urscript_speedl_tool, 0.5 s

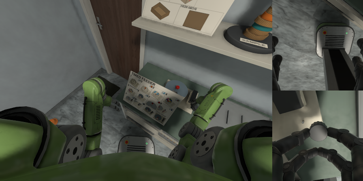R 470 689 261, -4 100 -4, 68 0 -73, 23, tips 18 -18 146, 18 21 146, -18 5 142, -18 -5 141. L -195 601 236, 0 100 0, 100 0 -6, 126, tips 18 74 147, 18 -74 147, -18 -74 147, -18 74 147. Base. Camera 781, 0 85 53, 100 0 0

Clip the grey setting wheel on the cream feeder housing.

speedl(in_tool([0.001, -0.017, 0.008, -0.01, 0.01, -0.06]), a=5) # right
rq_move(239) # right
set_thumb([0.000, 0.000, 0.000]) # right
set_index([0.000, 0.000, 0.000]) # right
set_middle([0.000, 0.000, 0.000]) # right
set_ring([0.000, 0.000, 0.000]) # right
speedl(in_tool([0.000, 0.000, 0.000, 0.00, 0.00, 0.00]), a=5) # left
rq_move(0) # left
set_thumb([0.000, 0.000, 0.000]) # left
set_index([0.000, 0.000, 0.000]) # left
set_middle([0.000, 0.000, 0.000]) # left
set_ring([0.000, 0.000, 0.000]) # left
set_base([0.000, 0.000, 0.000])
